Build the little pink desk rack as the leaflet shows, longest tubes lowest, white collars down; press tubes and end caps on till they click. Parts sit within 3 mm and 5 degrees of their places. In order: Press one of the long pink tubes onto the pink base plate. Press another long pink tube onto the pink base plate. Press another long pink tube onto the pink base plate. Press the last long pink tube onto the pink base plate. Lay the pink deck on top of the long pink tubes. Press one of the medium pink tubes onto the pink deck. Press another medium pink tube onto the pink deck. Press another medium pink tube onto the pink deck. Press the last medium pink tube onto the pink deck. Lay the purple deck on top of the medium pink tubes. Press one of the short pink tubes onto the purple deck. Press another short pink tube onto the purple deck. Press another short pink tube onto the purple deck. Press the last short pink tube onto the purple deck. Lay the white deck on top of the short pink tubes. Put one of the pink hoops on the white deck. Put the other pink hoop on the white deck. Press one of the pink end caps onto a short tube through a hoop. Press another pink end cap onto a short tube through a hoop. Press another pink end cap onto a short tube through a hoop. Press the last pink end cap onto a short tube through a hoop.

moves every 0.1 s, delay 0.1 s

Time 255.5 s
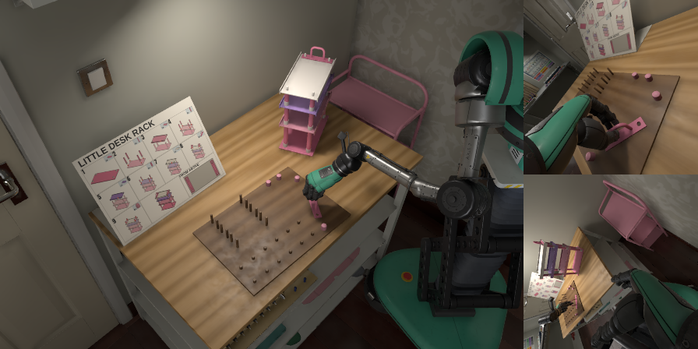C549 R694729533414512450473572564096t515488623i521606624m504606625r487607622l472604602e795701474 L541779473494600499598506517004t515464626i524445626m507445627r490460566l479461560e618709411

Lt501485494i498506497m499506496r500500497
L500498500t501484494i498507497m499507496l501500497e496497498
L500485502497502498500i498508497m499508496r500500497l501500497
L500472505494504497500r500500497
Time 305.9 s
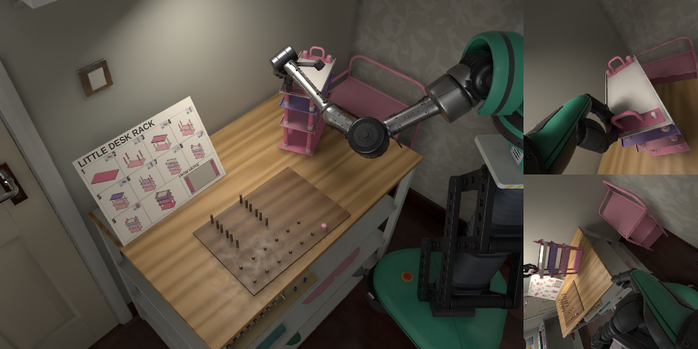C549 R695729533414512450473572564096t515488623i521606624m504606625r487607622l472604602e795701474 L520722542500599512489511401005t516463623i523448624m506439624r490457556l478459551e566695450

L499494501
hold
L501497500501500500500
hold
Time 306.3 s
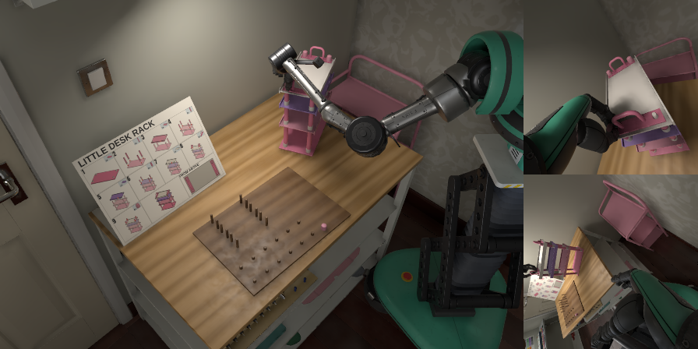C549 R694729533414513450473572564096t515488623i521606624m504606625r487607622l472604602e795701474 L520721542500599511489511401005t516463623i524448624m506439625r490457556l478459551e566695450

hold
Lt501478491m499515493
hold
L500502500
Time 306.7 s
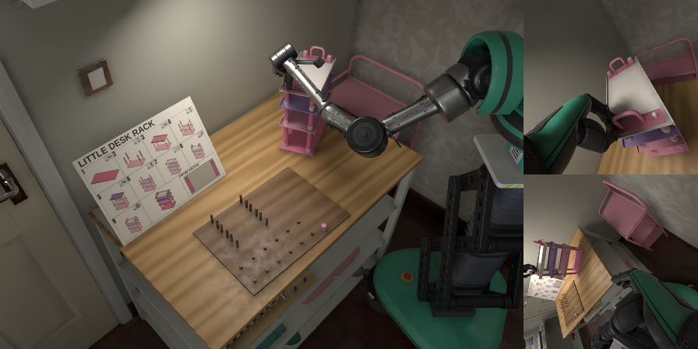C549 R694729533414513450473572564096t515488623i521606624m504606625r487607622l472604602e795701474 L520721542500599511489511401005t516463623i524448624m506439625r490457556l478459551e566695450

L500505500t500483493i498506497m499512494
Lt500494498i499502499m500504498
L500502501t500501500i500499500m500499500
Lt500501500i500499500
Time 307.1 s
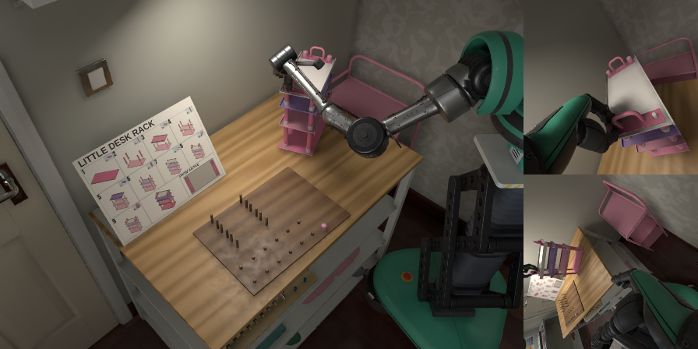C549 R694729533414513450473572564096t515488623i521606624m504606625r487607622l472604602e795701474 L520722542500599512489512401008t516465624i524446624m506438625r490457556l478459551e566695450

Lt500501500i500498500m500498500
Lt500502500i500497500m500498500
Lt500505500i501491500m500494500r500501501l500501501
Lt500507500i501487500r500503503l501502503
Lt499508501i500488501m500497501r500502506l500502505
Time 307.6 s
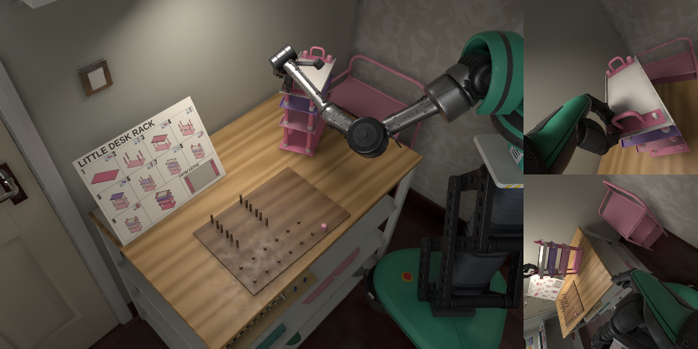C549 R694729533414512450473572564096t515488623i521606624m504606625r487607622l472604602e795701474 L520722543500599512489512401019t516470624i525438624m506433625r490459557l478460552e566695450

Lt499504501i499495501m500501500r500501504
L500496499t500504501i499496501m500499500r500500503
L500481499500501500500t500503500m500498500r500500502l501500502
L501464497500502500500m500497500r500500502l501500502
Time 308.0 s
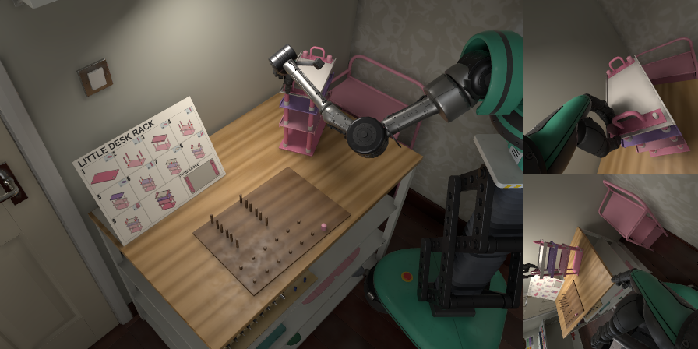C549 R694729533414513450473572564096t515488623i521606624m504606625r487607622l472604602e795701474 L520720542500599512489512401029t515475625i524431625m506431625r490460562l478461556e566695450

L504458487500505499500r500500502
L507465473500508499500r500500502l500500502
L510486460500509499500r500500502
L512507453500508499500r500500502
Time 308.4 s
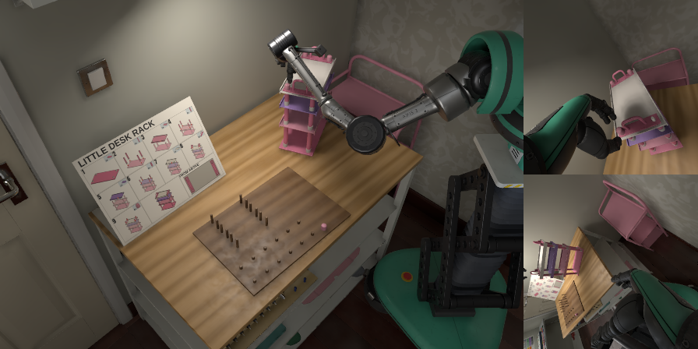C549 R694729533414512450473572564096t515488623i521606624m504606625r487607622l472604602e795701474 L523707533502599512480513403032t515477624i524430625m506430625r490460565l479461559e566694447

L513523451500507498500e522520471
L513529453499506499500
L513533454499505499500
L513534456499504499500
